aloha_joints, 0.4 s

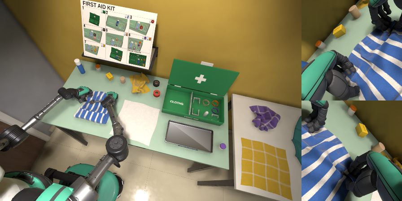R joints 80 24 -97 61 62 -37 34, 663 -92 13, 2 1 -100, 95 31 3, 18, tips 15 34 122, 21 66 124, 4 67 124, -13 65 122, -28 67 109. L joints 48 11 -35 65 24 -59 10, 651 82 15, 2 -1 -100, -95 30 -2, 33, tips 11 -17 124, 21 -65 125, 4 -65 125, -13 -64 122, -28 -91 109. Torso joints 270. Base. Camera 195 -457 1019, 48 7 -87, 23 -97 5
[0.838, 0.188, -0.614, 1.137, 0.424, -1.037, 0.170, 0.34, 0.011, -0.017, 0.124, 0.021, -0.065, 0.125, 0.004, -0.065, 0.125, -0.013, -0.064, 0.122, -0.028, -0.091, 0.109, 1.398, 0.422, -1.695, 1.069, 1.089, -0.641, 0.593, 0.18, 0.015, 0.034, 0.122, 0.021, 0.066, 0.124, 0.004, 0.067, 0.124, -0.013, 0.065, 0.122, -0.028, 0.067, 0.109, 0.270, 0.000, 0.000, 0.000]

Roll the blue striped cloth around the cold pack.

[0.818, 0.193, -0.617, 1.160, 0.414, -1.034, 0.183, 0.19, 0.015, -0.025, 0.124, 0.021, -0.057, 0.125, 0.004, -0.057, 0.125, -0.013, -0.055, 0.122, -0.028, -0.091, 0.109, 1.390, 0.432, -1.697, 1.085, 1.078, -0.639, 0.607, 0.15, 0.015, 0.035, 0.122, 0.021, 0.064, 0.124, 0.004, 0.065, 0.124, -0.013, 0.063, 0.122, -0.028, 0.065, 0.109, 0.269, 0.000, 0.000, 0.000]
